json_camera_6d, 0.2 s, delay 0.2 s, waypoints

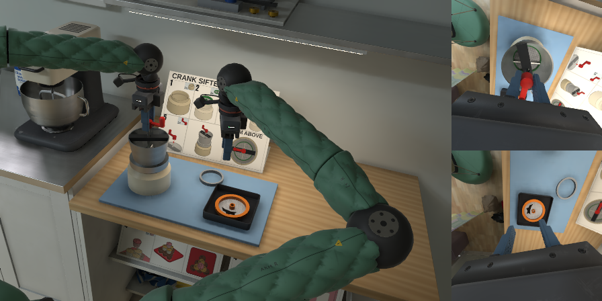R 1 -2 1131, -9 83 55, -5 -55 83, 50. L -235 -78 1232, -9 83 55, 28 -51 81, 23. Camera 872, 9 -83 -55
{"right": {"position": [0.001, -0.002, 1.131], "rotation": [-0.994, -0.052, -0.092, -0.048, -0.554, 0.831], "gripper": 0.050}, "left": {"position": [-0.235, -0.078, 1.232], "rotation": [-0.954, -0.231, 0.189, 0.284, -0.508, 0.813], "gripper": 0.023}}

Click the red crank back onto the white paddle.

{"right": {"position": [0.001, -0.002, 1.131], "rotation": [-0.994, -0.052, -0.091, -0.047, -0.557, 0.829], "gripper": 0.050}, "left": {"position": [-0.236, -0.074, 1.236], "rotation": [-0.955, -0.231, 0.188, 0.283, -0.508, 0.813], "gripper": 0.000}}
